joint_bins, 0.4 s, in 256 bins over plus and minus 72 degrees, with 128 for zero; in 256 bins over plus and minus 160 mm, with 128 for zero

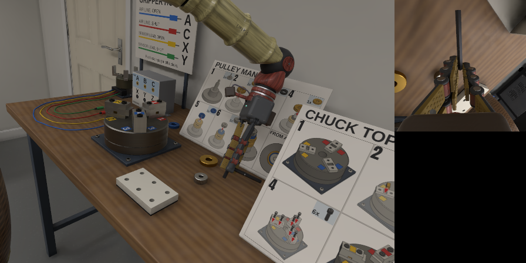R joints 50 58 13 47 -13 87 25, 427 -571 74, -45 17 -88, -86 -36 37, 7. Torso joints 253. Camera -149 -656 408, 87 28 -41, 35 -93 11

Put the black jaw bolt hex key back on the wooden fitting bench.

128 133 128 125 128 127 127 1 128
